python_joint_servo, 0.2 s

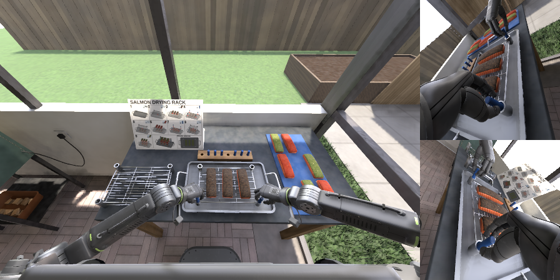R joints 24 76 -73 120 52 -18 -3, 337 -226 70, 4 6 -100, 58 81 7, 19, tips 12 23 104, 20 55 105, 5 55 105, -8 34 52, -18 34 47. L joints 5 39 -48 122 29 -52 0, 341 55 70, 4 -6 -100, -56 82 -8, 16, tips 13 -25 104, 20 -53 106, 5 -54 106, -9 -35 51, -18 -33 46. Torso joints 873. Base. Head 0 49. Camera 130 -1 701, 66 0 -75, 0 -100 0
right.servo_j([0.425, 1.324, -1.267, 2.098, 0.910, -0.318, -0.054])
right.gripper.move(0.019)
right.move_thumb(0.012, 0.023, 0.104)
right.move_index(0.020, 0.055, 0.105)
right.move_middle(0.005, 0.055, 0.105)
right.move_ring(-0.008, 0.034, 0.052)
right.move_little(-0.018, 0.034, 0.047)
left.servo_j([0.086, 0.683, -0.837, 2.136, 0.502, -0.916, 0.004])
left.gripper.move(0.016)
left.move_thumb(0.013, -0.025, 0.104)
left.move_index(0.020, -0.053, 0.106)
left.move_middle(0.005, -0.054, 0.106)
left.move_ring(-0.009, -0.035, 0.051)
left.move_little(-0.018, -0.033, 0.046)
torso.move(0.873)
base.move(0.000, 0.000, 0.000)
head.move(0.000, 0.849)

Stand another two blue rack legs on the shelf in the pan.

right.servo_j([0.466, 1.347, -1.217, 2.164, 0.921, -0.400, 0.020])
right.gripper.move(0.026)
right.move_thumb(0.012, 0.020, 0.104)
right.move_index(0.020, 0.058, 0.105)
right.move_middle(0.006, 0.059, 0.105)
right.move_ring(-0.008, 0.034, 0.055)
right.move_little(-0.018, 0.034, 0.048)
left.servo_j([0.138, 0.665, -0.806, 2.192, 0.518, -1.023, 0.057])
left.gripper.move(0.026)
left.move_thumb(0.013, -0.020, 0.105)
left.move_index(0.020, -0.059, 0.106)
left.move_middle(0.006, -0.059, 0.106)
left.move_ring(-0.009, -0.033, 0.053)
left.move_little(-0.017, -0.033, 0.047)
